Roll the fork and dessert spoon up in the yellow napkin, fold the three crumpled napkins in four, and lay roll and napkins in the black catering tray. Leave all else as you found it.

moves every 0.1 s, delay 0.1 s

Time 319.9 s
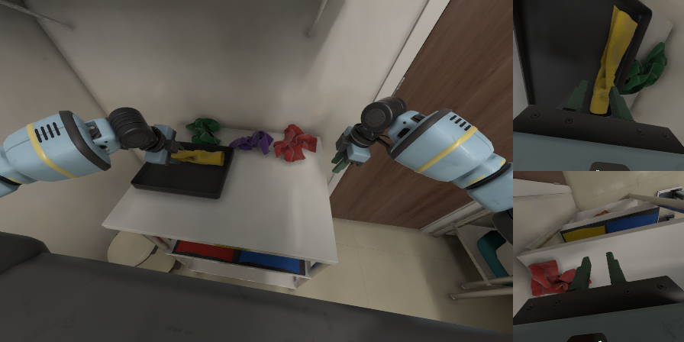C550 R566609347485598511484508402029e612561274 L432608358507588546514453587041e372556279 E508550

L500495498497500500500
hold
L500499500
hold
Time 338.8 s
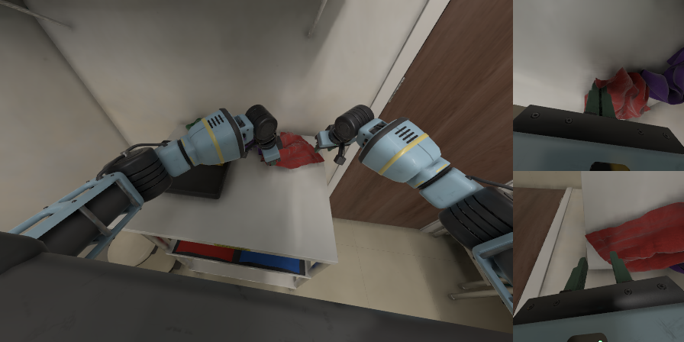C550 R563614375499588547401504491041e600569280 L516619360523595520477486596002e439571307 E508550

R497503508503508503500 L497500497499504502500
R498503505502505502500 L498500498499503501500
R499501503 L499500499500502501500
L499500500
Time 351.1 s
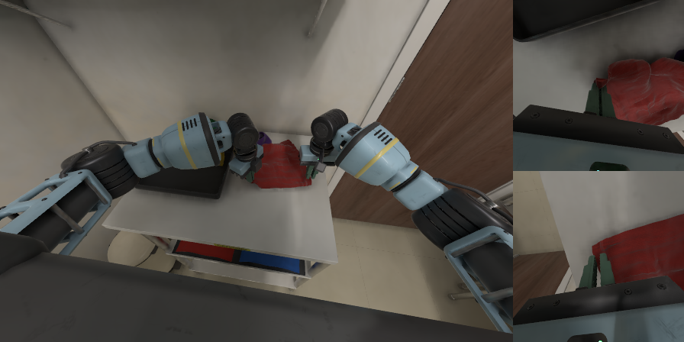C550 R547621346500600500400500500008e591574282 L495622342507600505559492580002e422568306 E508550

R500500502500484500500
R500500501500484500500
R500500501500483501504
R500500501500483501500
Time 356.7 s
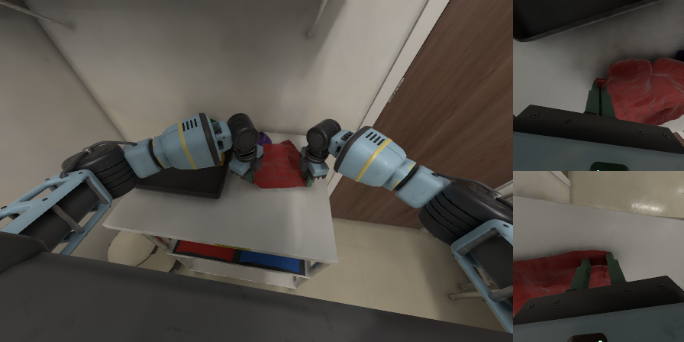C550 R545629346500600500521500402028e592570283 L495622342507600505559492580002e422568307 E508550

hold
R500504500500500500496
hold
hold
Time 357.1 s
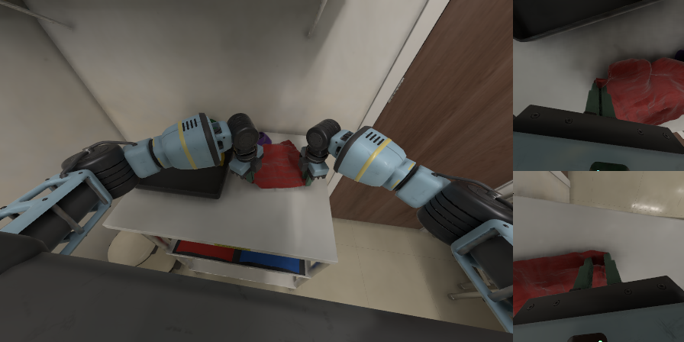C550 R545629346500600500521500402021e592570283 L495622342507600505559492580002e422568307 E508550

hold
R500503500500500500495
R500504500
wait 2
R500504500500500500495
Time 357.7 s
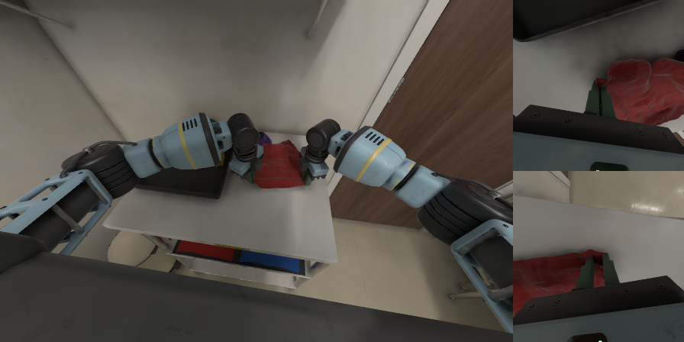C550 R545629346500600500521500402016e592570283 L495622342507600505559492580002e422568307 E508550

hold
hold
hold
R501504500500500500497
R501504500500500500497
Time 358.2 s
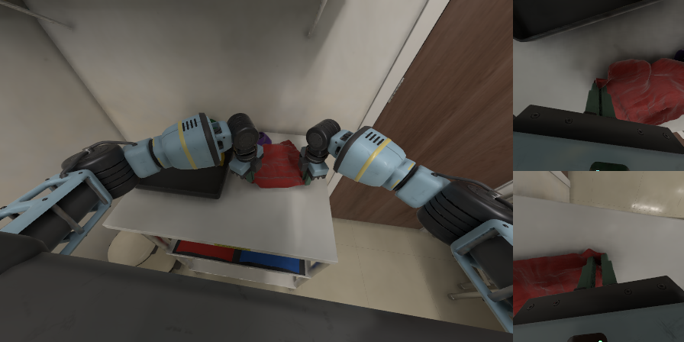C550 R545629346500600500521500402012e592570283 L495622342507600505559492580002e422568307 E508550

hold
hold
R501504500500500500497
hold
R501504500500500500506
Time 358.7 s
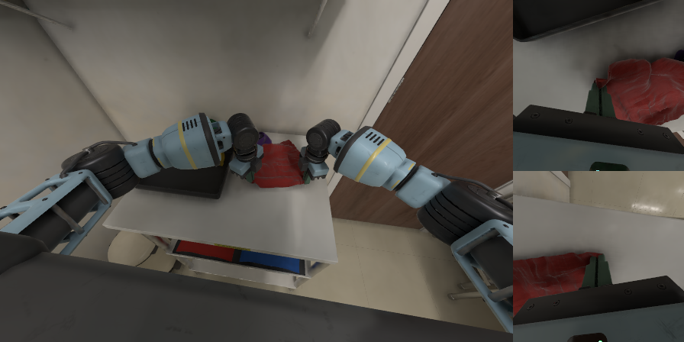C550 R545629346500600500521500402001e592570283 L495622342507600505559492580002e422568307 E508550

hold
hold
R501504500500500499495
hold
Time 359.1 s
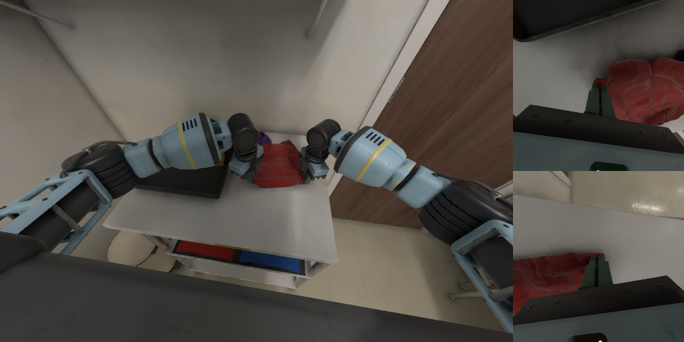C550 R545629346499600501521501402003e592570283 L495622342507600505559492580002e422568307 E508550

hold
hold
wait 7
R500497500500502500510
R501494500499505500509
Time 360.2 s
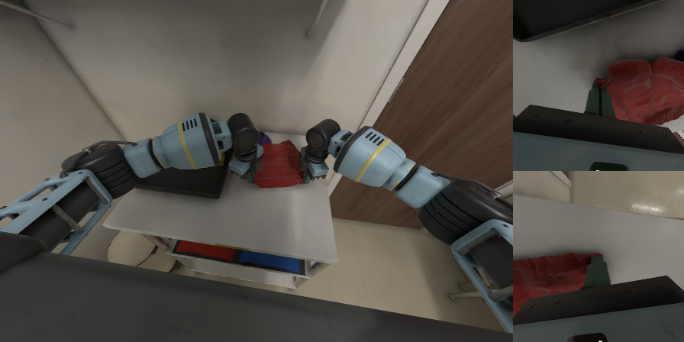C550 R545629346500600501521501402000e592570283 L495622342507600505559492580002e422568307 E508550

R501492501499508500500
R500493501500510500504
R500493501500513500500
R500494501500516500504
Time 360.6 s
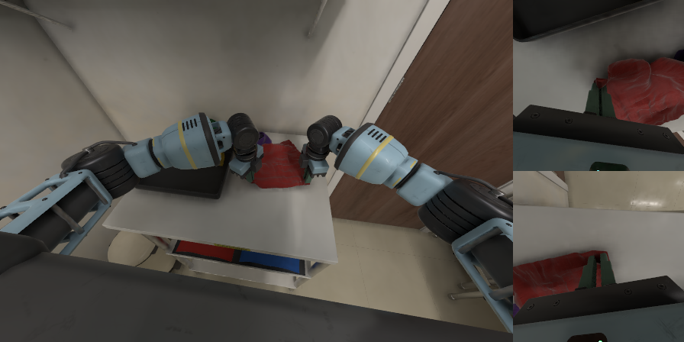C550 R545626346500600500513500401009e592569283 L495622342507600505559492580002e422568306 E508550

R500495501500516500500
R500497500500516500504
R500497500500516500500
R500498501500516500504
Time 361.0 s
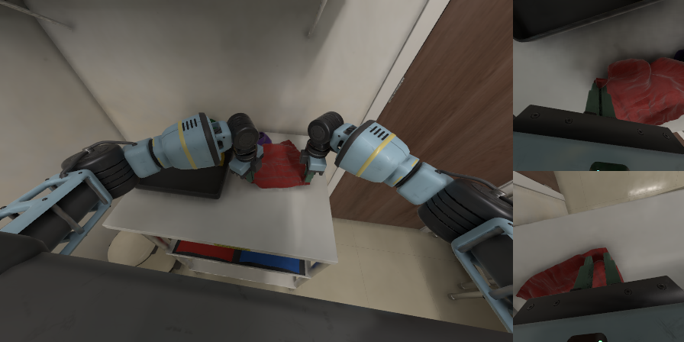C550 R546623346500600500486500401020e592569284 L495622342507600505559492580002e422568306 E508550

R500498501500516500500
R500498500500516500504
R500499500500516500500
R501500501500516500503
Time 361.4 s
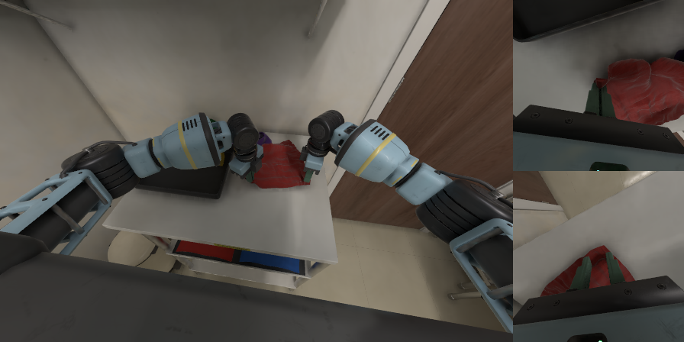C550 R546622347500600500463500407028e591569283 L495622342507600505559492580002e422568306 E508550

R501500501500516500500
R500499501500516500503e500499500
R499500500500516500500
R500500500500516500500
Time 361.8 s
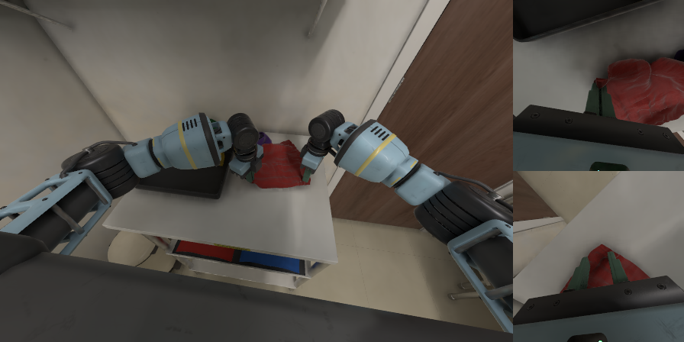C550 R546622347500600500443500418034e591570283 L495622342507600505559492580002e422568306 E508550

R500500500500516500500
R500500501500516500505
R500501501500516500500
R501501500500516500500
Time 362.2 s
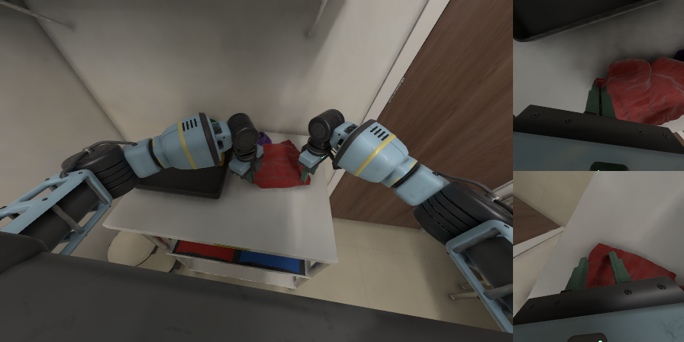C550 R546622347500600500423500436039e590571283 L495622342507600505559492580002e422568306 E508550

R501501500500516500500
R500500500500516500504
R500500500500516500500
R500500501500516500500
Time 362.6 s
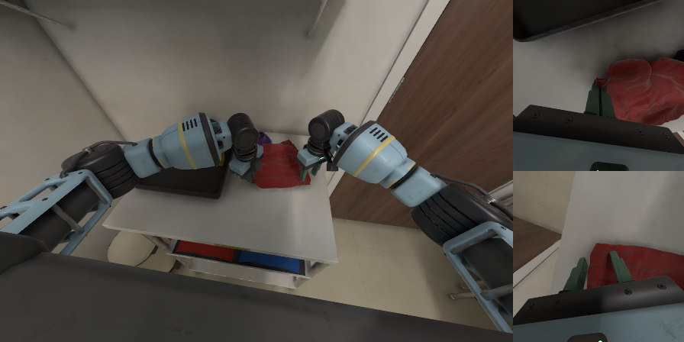C550 R546622347500600500410500457043e590572283 L495622342507600505559492580002e422568306 E508550

R500501501500515500500e501499500
R500501500500512500503
R500500500501509500500
R500500500501506500500
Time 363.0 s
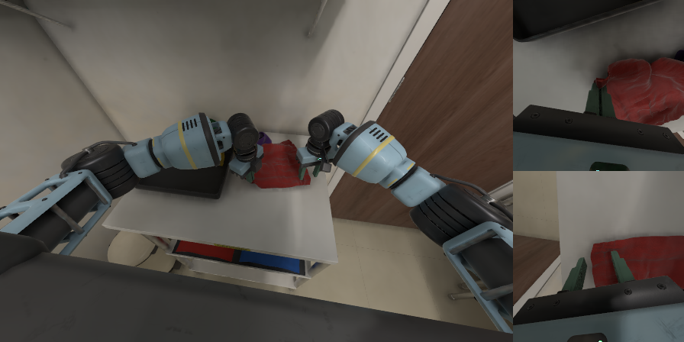C550 R546622347500600500402500478046e590572283 L495622342507600505559492580002e422568306 E508550

R500501500500503500500
hold
R500500500
hold
